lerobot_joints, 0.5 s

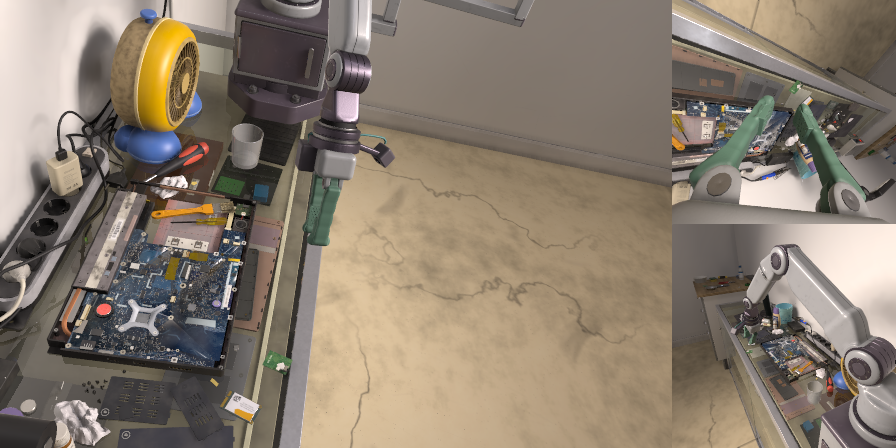R joints -13 52 83 -14 21 -76, 567 115 163, 42 1 -91, 89 19 41, 26. Camera 1096 66 708, -70 10 -70, -6 98 20
{"j1.pos": -13.3, "j2.pos": 52.1, "j3.pos": 83.1, "j4.pos": -13.7, "j5.pos": 21.2, "j6.pos": -75.9, "grip.pos": 26}

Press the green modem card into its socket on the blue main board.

{"j1.pos": -12.0, "j2.pos": 61.0, "j3.pos": 73.7, "j4.pos": -16.1, "j5.pos": 15.9, "j6.pos": -96.6, "grip.pos": 26}
